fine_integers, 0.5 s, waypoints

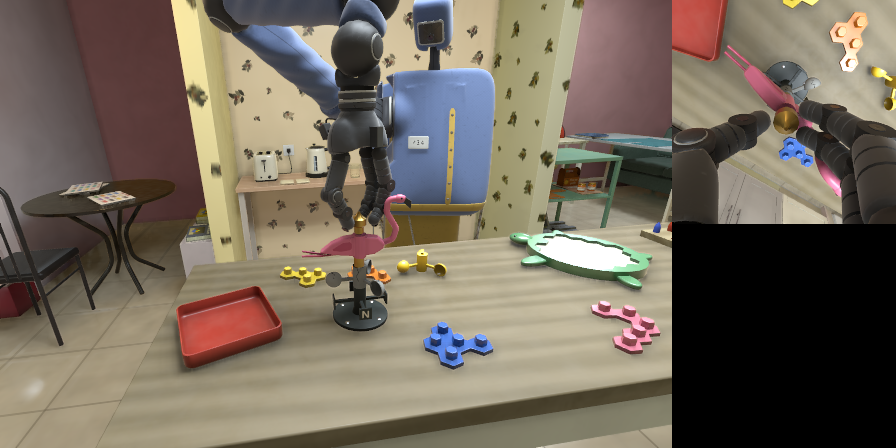R 775 -204 206, 1 0 -100, -76 65 -1, 28, tips 0 -26 177, 15 25 178, -15 24 179. Camera 1355 -154 403, -93 -14 -34, -14 99 -4
77460,-20374,20605,-13199,28438,-125,2754,0,-2561,17656,1517,2451,17845,-1517,2436,17859

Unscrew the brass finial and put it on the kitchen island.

77189,-20495,20537,1649,31308,11,2724,0,-2540,17649,1517,2383,17846,-1517,2358,17849
